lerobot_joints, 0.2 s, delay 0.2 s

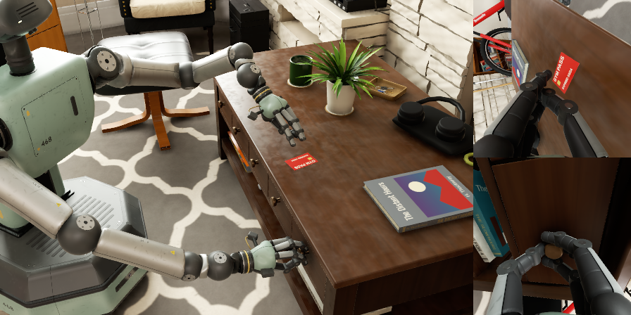R joints 61 1 -100 36 21 8 79, 806 128 62, 71 69 -13, 9 9 99, 16, tips 0 -17 143, 23 -7 140, 0 16 145, -23 -12 139. L joints 33 59 -7 103 -69 -20 82, 663 386 244, 75 -25 -61, -58 18 -79, 0, tips 0 -21 138, 23 -9 155, 0 -30 157, -23 -9 155. Torso joints 202. Camera 1117 -749 1055, -40 70 -59, 88 48 -3
{"right_j1.pos": 60.9, "right_j2.pos": 1.4, "right_j3.pos": -99.7, "right_j4.pos": 36.4, "right_j5.pos": 20.9, "right_j6.pos": 8.0, "right_j7.pos": 79.3, "right_grip.pos": 12, "right_thumb_x.pos": 0.0, "right_thumb_y.pos": -17.3, "right_thumb_z.pos": 143.3, "right_index_x.pos": 23.0, "right_index_y.pos": -7.0, "right_index_z.pos": 140.0, "right_middle_x.pos": 0.0, "right_middle_y.pos": 16.1, "right_middle_z.pos": 145.5, "right_ring_x.pos": -23.0, "right_ring_y.pos": -11.8, "right_ring_z.pos": 138.7, "left_j1.pos": 33.0, "left_j2.pos": 59.3, "left_j3.pos": -6.5, "left_j4.pos": 103.0, "left_j5.pos": -68.7, "left_j6.pos": -19.6, "left_j7.pos": 81.9, "left_grip.pos": 0, "left_thumb_x.pos": 0.0, "left_thumb_y.pos": -21.4, "left_thumb_z.pos": 138.0, "left_index_x.pos": 23.0, "left_index_y.pos": -9.5, "left_index_z.pos": 155.4, "left_middle_x.pos": 0.0, "left_middle_y.pos": -30.0, "left_middle_z.pos": 156.9, "left_ring_x.pos": -23.0, "left_ring_y.pos": -9.4, "left_ring_z.pos": 155.4, "t1.pos": 202.0}

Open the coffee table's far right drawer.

{"right_j1.pos": 63.1, "right_j2.pos": 14.5, "right_j3.pos": -104.5, "right_j4.pos": 58.4, "right_j5.pos": 24.1, "right_j6.pos": -1.1, "right_j7.pos": 78.2, "right_grip.pos": 0, "right_thumb_x.pos": 0.0, "right_thumb_y.pos": 8.9, "right_thumb_z.pos": 128.9, "right_index_x.pos": 23.0, "right_index_y.pos": -5.8, "right_index_z.pos": 141.7, "right_middle_x.pos": 0.0, "right_middle_y.pos": -7.1, "right_middle_z.pos": 136.7, "right_ring_x.pos": -23.0, "right_ring_y.pos": -12.5, "right_ring_z.pos": 138.6, "left_j1.pos": 33.0, "left_j2.pos": 59.4, "left_j3.pos": -6.4, "left_j4.pos": 103.1, "left_j5.pos": -68.8, "left_j6.pos": -19.6, "left_j7.pos": 81.9, "left_grip.pos": 0, "left_thumb_x.pos": 0.0, "left_thumb_y.pos": -31.3, "left_thumb_z.pos": 128.3, "left_index_x.pos": 23.0, "left_index_y.pos": -9.7, "left_index_z.pos": 155.2, "left_middle_x.pos": 0.0, "left_middle_y.pos": -15.5, "left_middle_z.pos": 155.0, "left_ring_x.pos": -23.0, "left_ring_y.pos": -9.7, "left_ring_z.pos": 155.2, "t1.pos": 201.3}
